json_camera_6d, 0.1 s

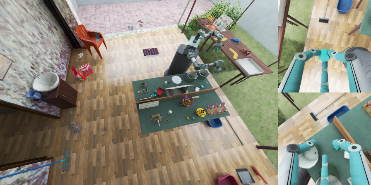R 1302 -326 1568, 42 50 76, -75 67 -3, 50, tips 0 -33 147, 29 17 147, -28 17 147. L 1533 -840 1825, 33 63 70, -59 72 -37, 24, tips 0 19 146, 17 -9 146, -19 -11 145. Base. Camera 1570, 2 -45 -89
{"right": {"position": [1.302, -0.326, 1.568], "rotation": [0.518, 0.556, -0.650, -0.746, 0.665, -0.025], "gripper": 0.050, "thumb": [0.000, -0.033, 0.147], "index": [0.029, 0.017, 0.147], "middle": [-0.028, 0.017, 0.147]}, "left": {"position": [1.533, -0.840, 1.825], "rotation": [0.737, 0.293, -0.609, -0.589, 0.720, -0.367], "gripper": 0.024, "thumb": [0.000, 0.019, 0.146], "index": [0.017, -0.009, 0.146], "middle": [-0.019, -0.011, 0.145]}, "base": [0.000, 0.000, 0.000]}

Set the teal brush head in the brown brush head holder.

{"right": {"position": [1.279, -0.277, 1.582], "rotation": [0.495, 0.696, -0.521, -0.848, 0.517, -0.114], "gripper": 0.050, "thumb": [0.000, -0.033, 0.147], "index": [0.028, 0.017, 0.147], "middle": [-0.028, 0.017, 0.147]}, "left": {"position": [1.533, -0.840, 1.825], "rotation": [0.737, 0.291, -0.610, -0.589, 0.719, -0.368], "gripper": 0.021, "thumb": [-0.001, -0.010, 0.128], "index": [-0.019, 0.014, 0.113], "middle": [0.019, 0.011, 0.112]}, "base": [0.000, 0.000, 0.000]}
